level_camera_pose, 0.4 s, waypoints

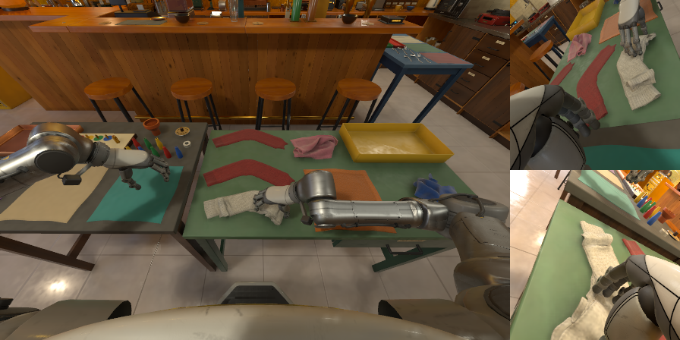R 63 580 285, -1 100 0, -93 -1 37, 96, tips 10 -3 134, 25 106 135, 7 112 135, -12 106 132. L -341 457 331, 0 100 0, -87 0 -50, 69, tips 12 -8 134, 25 -94 135, 7 -93 135, -11 -94 131. Base. Head 0 50. Camera 1397, 0 77 64, 100 0 0
R516645321499600500407499537096t500500500i500500500m500500500r500500500 L415614333500600500413500450069t500500500i500500500m500500500r500500500 B500500500 E500500

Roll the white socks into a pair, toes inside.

R515645321500600500407499537091t500501500i500498500m500493500r500498500
